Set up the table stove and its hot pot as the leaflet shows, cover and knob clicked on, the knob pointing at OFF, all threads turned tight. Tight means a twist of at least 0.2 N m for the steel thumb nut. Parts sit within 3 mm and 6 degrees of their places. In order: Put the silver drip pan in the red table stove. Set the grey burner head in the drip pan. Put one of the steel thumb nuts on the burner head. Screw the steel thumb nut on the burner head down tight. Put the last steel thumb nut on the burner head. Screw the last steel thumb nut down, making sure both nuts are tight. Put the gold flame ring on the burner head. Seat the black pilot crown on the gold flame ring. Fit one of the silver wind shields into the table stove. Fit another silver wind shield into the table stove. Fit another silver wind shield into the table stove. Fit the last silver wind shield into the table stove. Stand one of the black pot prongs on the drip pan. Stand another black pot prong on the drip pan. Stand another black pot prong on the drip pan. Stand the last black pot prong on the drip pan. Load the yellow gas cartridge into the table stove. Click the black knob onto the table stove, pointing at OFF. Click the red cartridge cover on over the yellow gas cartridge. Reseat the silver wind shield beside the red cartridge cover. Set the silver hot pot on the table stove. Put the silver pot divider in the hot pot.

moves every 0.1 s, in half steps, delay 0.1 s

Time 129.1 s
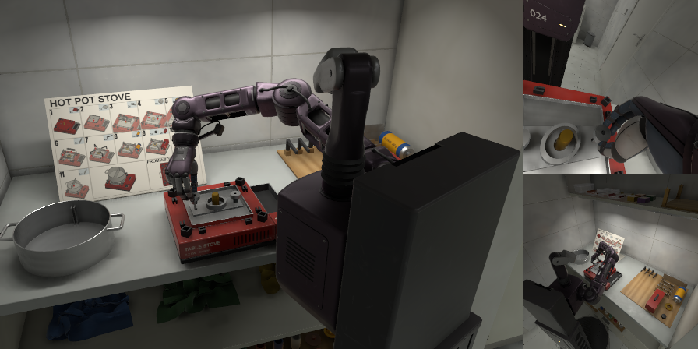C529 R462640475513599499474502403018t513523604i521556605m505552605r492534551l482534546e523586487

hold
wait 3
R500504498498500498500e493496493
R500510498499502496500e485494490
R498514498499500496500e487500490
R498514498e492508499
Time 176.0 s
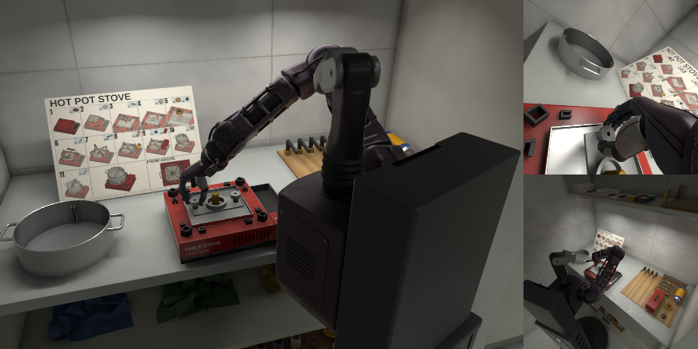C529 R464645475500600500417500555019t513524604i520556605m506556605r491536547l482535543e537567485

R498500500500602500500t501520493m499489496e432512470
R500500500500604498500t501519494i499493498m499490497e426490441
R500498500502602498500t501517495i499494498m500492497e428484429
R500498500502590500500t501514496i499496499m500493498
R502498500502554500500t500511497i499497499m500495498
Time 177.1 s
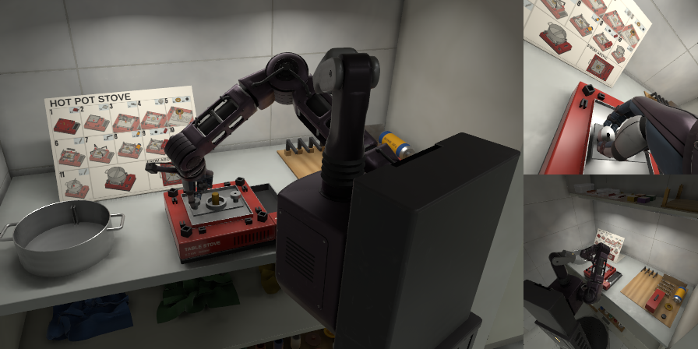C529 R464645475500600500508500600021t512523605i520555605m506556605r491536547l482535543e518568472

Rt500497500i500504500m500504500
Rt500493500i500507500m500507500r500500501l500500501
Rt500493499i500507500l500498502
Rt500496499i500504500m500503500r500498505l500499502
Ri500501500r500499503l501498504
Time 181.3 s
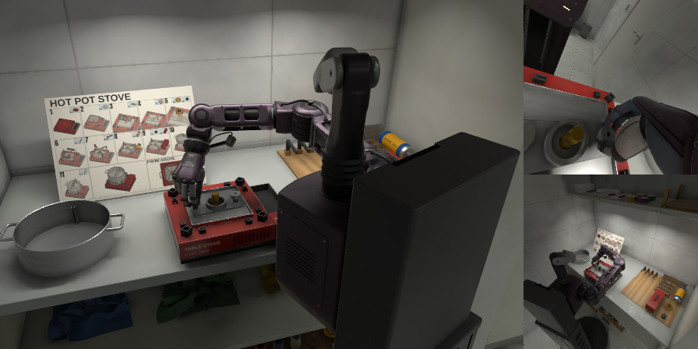C529 R464645475500600500471499404018t513524604i521555605m505555605r492533551l483533546e534601497

R500498498500548498500t500510497i499495498m500495498r500500498l500500498e539478512
R498500498502584498500t500507499i499497499m500496499r500500498
R500500498502600500500t500505499i499498499m500497499r499501498l500501499
R500500498500600502500t501505499r499501499e555432500
R498500498498594502500r499502500
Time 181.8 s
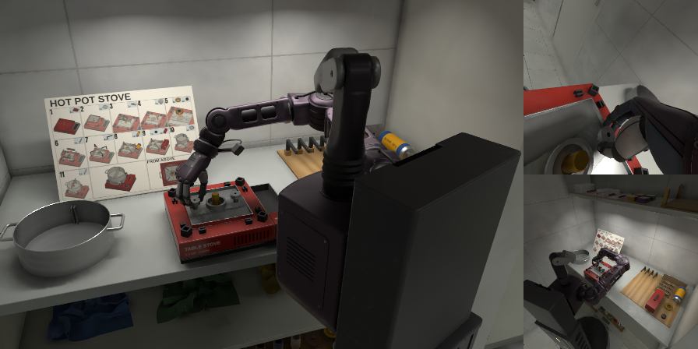C529 R464645475500600500418500443020t512523604i520556605m505556605r492534548l482534544e546591500

R498498498500588500500t502507498i499496499l500501500
R500498498500580500500t502511497i499494499m500495498r500501500e486386443
R500498498500572500500t502514496i499493498m500493498r500501499l500501499
R500500498500568500500t502516495i498492497m500493497e478442456
R500500498500578500500t502514496i498492498r500501499e482486483
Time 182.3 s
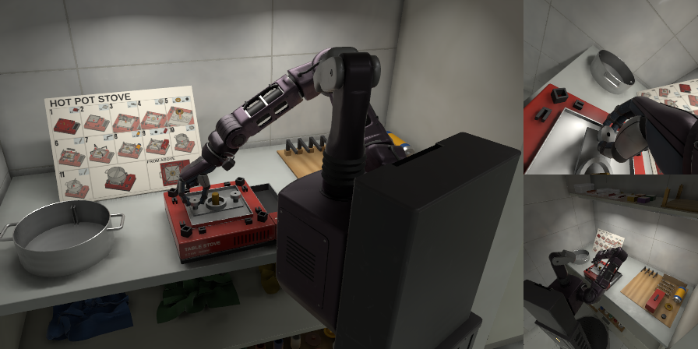C529 R464645475501600500400501508019t511524604i520555605m505556605r491536548l482535543e543567488

R500498500500592500500t503513496
R498498500500600500500t504515495i499491497m500492497
R498498498500604500500t503516495i499490497r500500499e443516486
R498498498500604500500t502516495
R498498498500604500500
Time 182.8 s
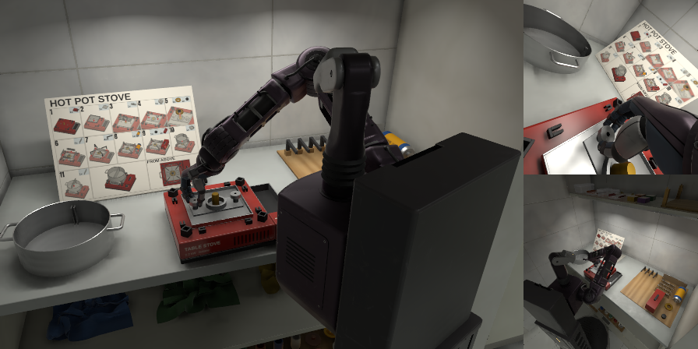C529 R464645475500600499435501576019t512524604i520555605m505555605r492536547l482535543e535568484

R498498498502602498500i498492498m500494498e425484430
R498498498502600500500t503515495m500495498
R500498498500574500500t503515496i498493498
R500498498500536500500t503513496m500495498
Ri499493498
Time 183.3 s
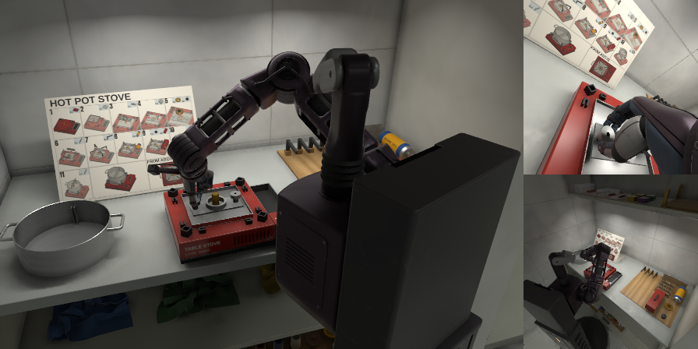C529 R464645475500600500507500600019t512523604i519555605m505555605r492536547l482535543e518568472

Rt503512497i499494498m500496499
Rt503509498i499496499m500498499
hold
Ri499495499m500497499
R500498500
Rt503510497
hold
Rt503511497
Rt503512497i499494498m500496499
Rt502509498i500496499m500497499
Rt500502500i500499500m500499500
Rt500498500i500502500m500502500
R500498498t500497500i500504500m500504500
R500498498t500495500i500506500m500507500r500500501l500500501
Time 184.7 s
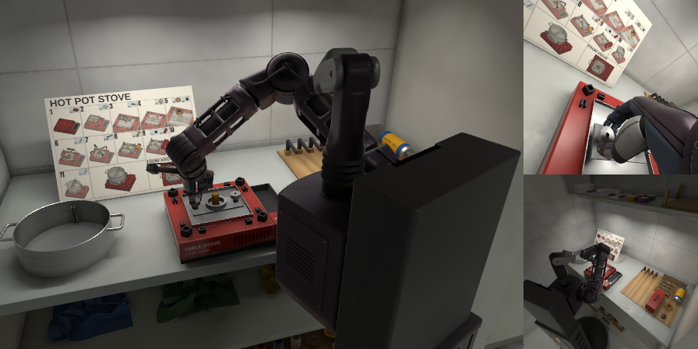C529 R464645475500600500507500600023t512521604i519556605m505556605r492536547l482535543e518568472

Rt501495500m500506500r500500503l500498502
Rt501497500r500499503l500499502
Rr500498505l501499504
Ri500501500r500499503
Rr500500503
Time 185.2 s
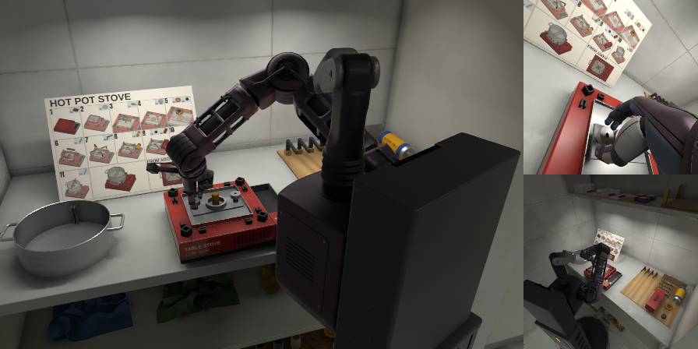C529 R464644475500600500507500600033t513516604i520562605m505562605r492534551l482534546e518568472

R500500498500488500500r500500502l500500501
R500500498500452500500l500500501e527478506
R500500498498418500500r500500502l500500501
R503498496498400500500l500500501e568504561
R502498498500398500500r500500501e580538589
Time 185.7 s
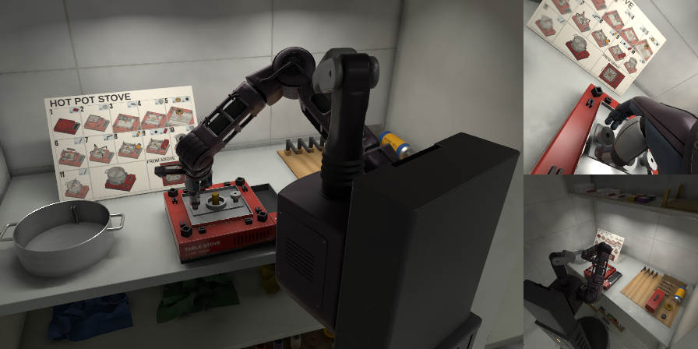C529 R464645475500600500477500597034t513516604i520563605m505562605r492534554l482534548e523565474

R500500500500398502500
R500500500500398502500l500499501
R500498498500398500500
R500498498500400500500e556524532
R498500498500410502500
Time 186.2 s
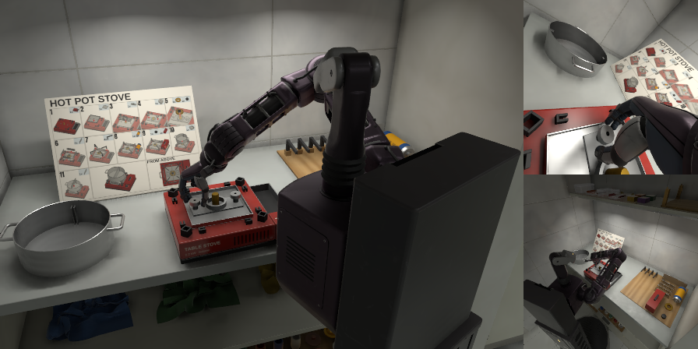C529 R464645475501600500409501541034t513516604i520563605m505562605r492534555l482533550e542574491

R496498499498418502500
R498498500498420502500
R498500500500418502500
R500500500500414500500
R498500498500406500500
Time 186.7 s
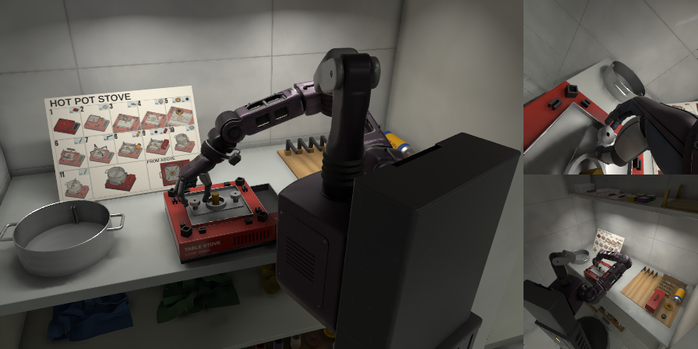C529 R464645475500600500408500460034t513516604i520563605m505562605r492534555l482533550e548591500

R499500496500398500500
R499500496500396502500e435544486
R501500496500410502500e432512478
R501498496500446500500
R500500498502480500500
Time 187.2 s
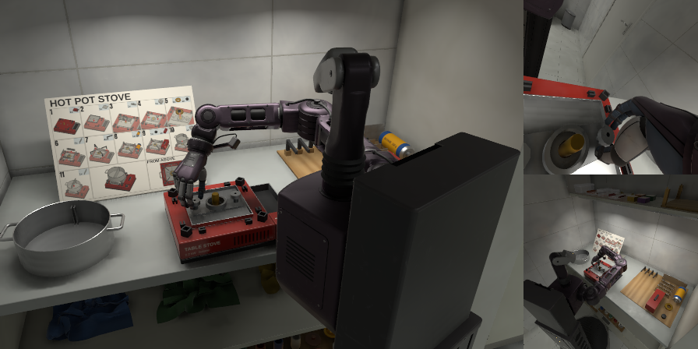C529 R464645475500600499468499405034t513516604i520563605m505562605r492534555l482533550e534601498

R500500498
hold
Rt500505500i500495500m500495500
hold
R498500498i500495500m500495500
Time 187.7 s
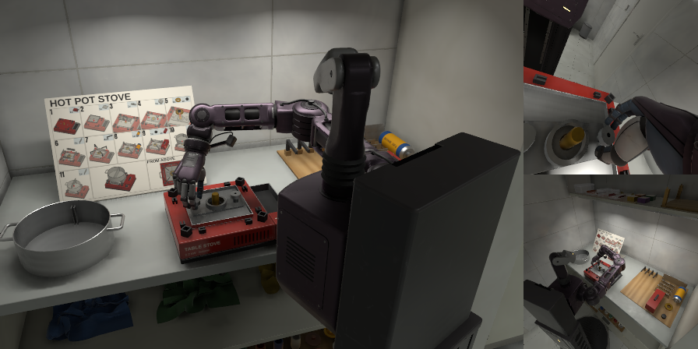C529 R464645475499600499471499404029t513518604i520560605m505560605r492534555l482533550e534601497

Rt500504500i500496500m500496500
Rt500505499i500497499m500497499
Rt501520494i499490497m500490496r500500498l501500499
Rt503533485i498483494m499484492l501500498
Rt504536482i498482493m499482491r500500498
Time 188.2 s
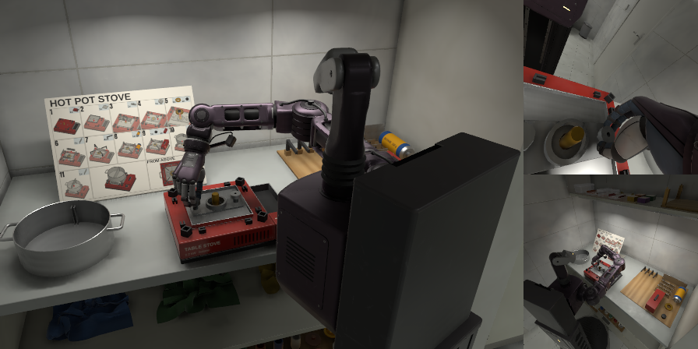C529 R464645475500600499471499404019t513523604i520555605m506555605r492534554l482533549e534601497

Rt503531486i498484494m499484493r500500498l501500498
Rt501523491i498488496m500488495r500500498l501500498
Rt500518494i498491498m500490497r500500498
Rt500514496i499493499m500493498r500500498l500500498
R500498498500512498500t499510497i499495499m499494498r500500498l500500498
R500500498500548498500t499507498i499497499m499496499r500500498e539478512
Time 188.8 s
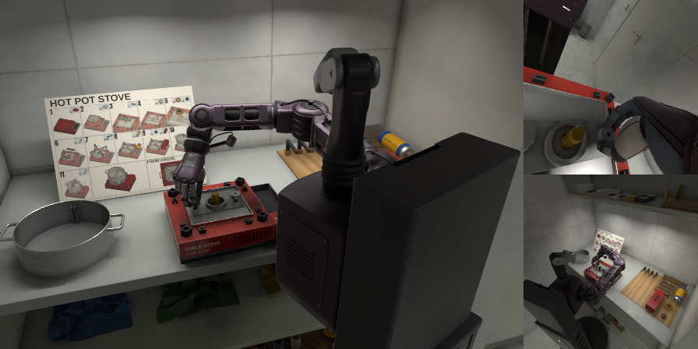C529 R464645475499600499471499404019t514524604i520555605m506555605r492534551l483533546e534601497

R500500498502582500500t499505499i499498499m500497499r500500498l500501498
R500498498502598500500r500501499l500501499
R498498498500600500500t501508498i500496499m500495498
R498500500500594502500t502514496i499494498m499492497r499501499l500501500e531412482
R500498500500590502500t502516495i499493498m499491497l500501499
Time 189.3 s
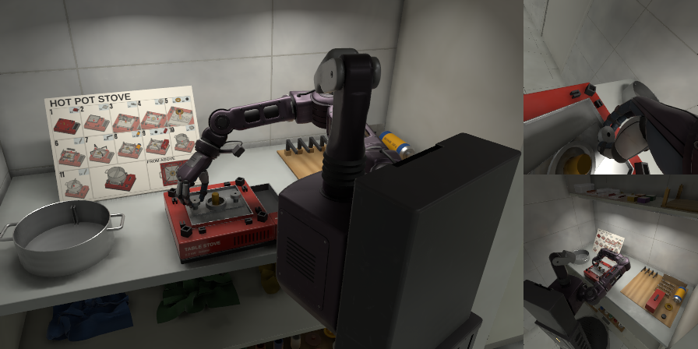C529 R464645475501600500418501443020t512523604i520555605m506556605r492535549l482534544e546591500

R500498498500580502500t502517495i499492498
R500498498500572500500t502518494m500490496r500501499l500501499
R500498498498568498500t501516495m500491497e478446458
R500500500498576498500t501510498i499495499m500494498r500501499e482490487
R500500500500592500500t501510497
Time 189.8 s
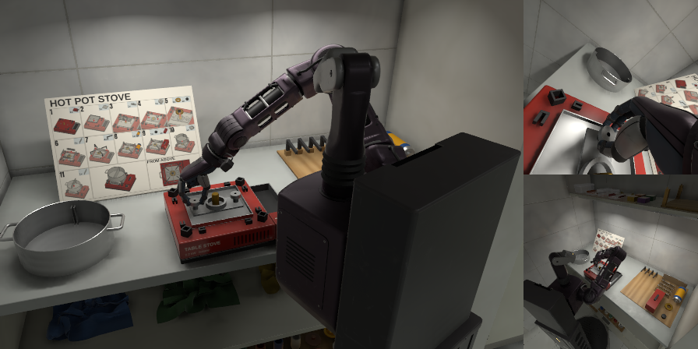C529 R464645475501600499401501515019t513524604i521554605m505556605r491536547l482535543e543568488

R500498500502600500500
R498500500502604500500t500510497e444516484
R500500500500604500500t500509498
R502500500500604500500t500509498i499496499m500495498
R500498498502602498500t500508498e425482432
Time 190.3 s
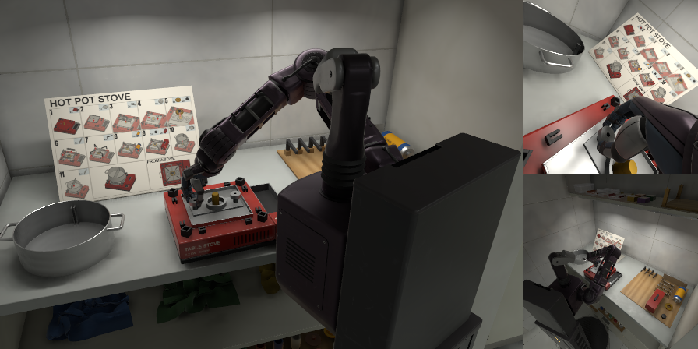C529 R464645475500600499450501586020t514522604i521554605m505555605r491536547l482535543e528569481

R500498498502600498500i499497499m500497499
R502498498502574500500t500508498
R502498498500534500500
Ri499497499
R502498498500500500500t501509498m500495499
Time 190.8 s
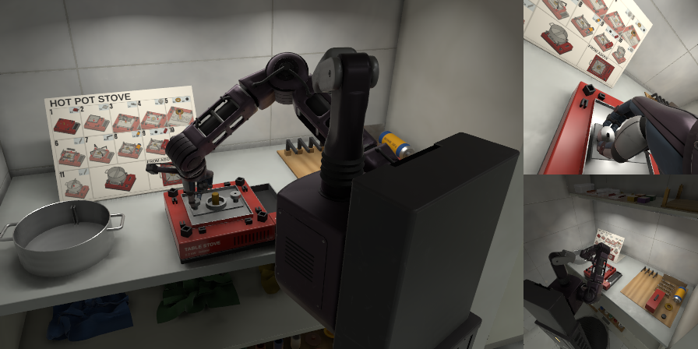C529 R464645475500600500508500600020t513522604i520554605m506556605r491536547l482535543e518568472

Rt501511497i499496499m500495498
hold
Rt501512497i499494499m499494498
hold
Rt501510498i499495499
Rt500504499i499498499m500498499
Rt500499500i500501500m501501500
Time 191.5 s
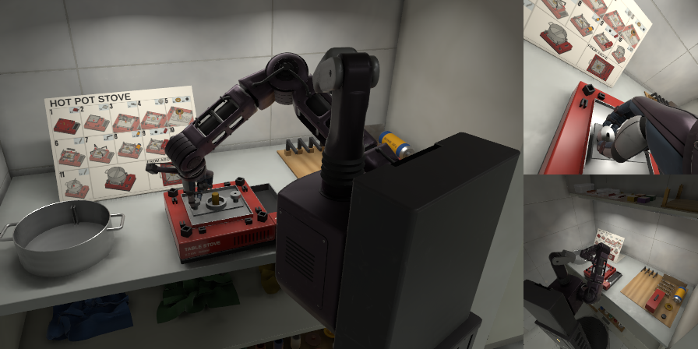C529 R464645475500600500508500600020t513523604i520554606m505555605r491536547l482535543e518568472

Rt500497500i500503500m501503500
Rt500496500i500505500m500505500
Rt500494500i500508500m500506500r500499503l500498502
Rt499496500i500506500l500499502
Ri500503500r500499506l500498505
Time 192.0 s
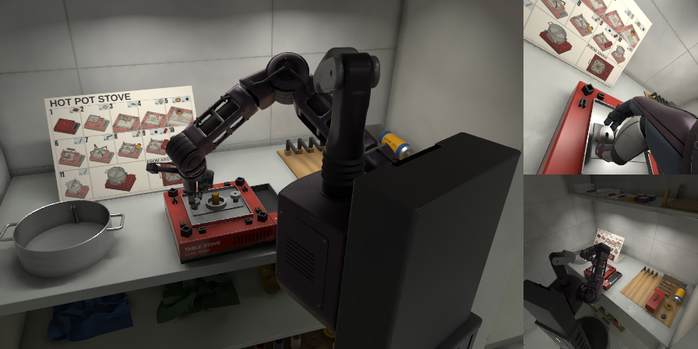C529 R464645475500600500508500600033t513516605i520562606m506562605r491535549l482534544e518568472

Rr500499504l500500503
Rr500500503l500500502
R500500498500498500500r500500502l501500501
R500500500500468500500l500500501e518482501
R500500500500428500500l500500501
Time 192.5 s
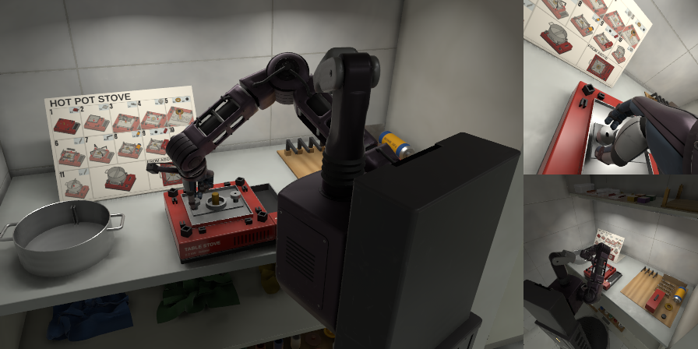C529 R464645475500600500505500600035t512516604i520563606m506563605r492534554l482533548e518568472

R502498498500404500500r500500501l500500501
R503500496500398500500e575528580
R500500498500396500500l501500501
R500500500500398502500r500499501
R500498498498398502500
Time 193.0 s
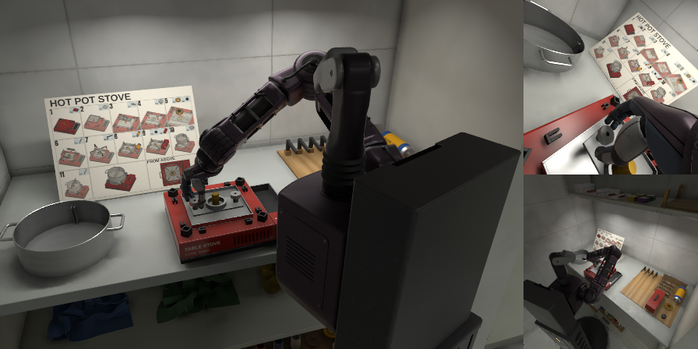C529 R464645475500600500422500563035t512516604i520563606m506563605r492534555l482533549e537571488

R501498496498398500500
R498498500500406502500l500499501
R498500500500416502500
R498498500500420502500
R498498498500420500500
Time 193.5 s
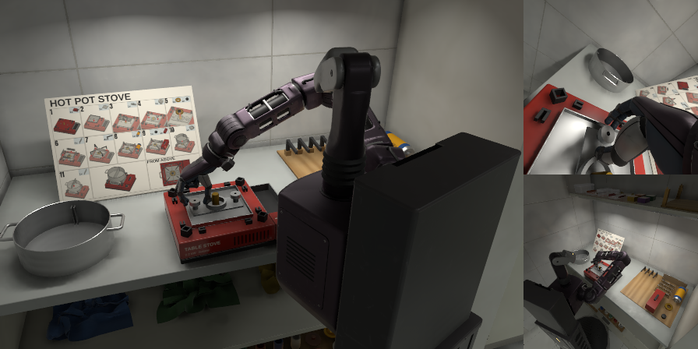C529 R464645475500600500401500486035t512516604i520563606m506563605r492533556l482532550e548581497

R498500498500416500500
R498502498500408500500
R498500498500402500500
R498500498500398500500
R500500498500398502500e428526479
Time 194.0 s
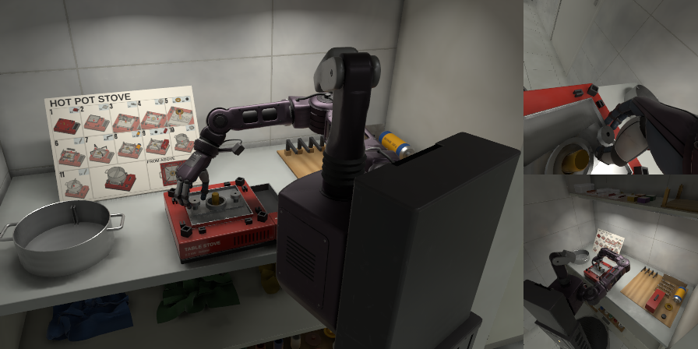C529 R464645475500600500443500418035t512516604i520563606m506563605r492533556l482532550e541601500

R501500496500430502500
R501498496500470500500
hold
hold
R498500498
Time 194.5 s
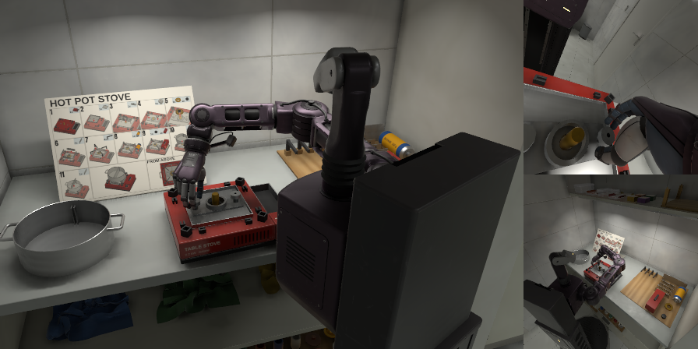C529 R464645475500600499471499404035t512516604i520563606m506563605r492533556l482532550e534601498

hold
Rt500510500i500494500m500495500
Rt500511500
Rt500505500i500494500m500494500
Rt500499500i500494500m500494500
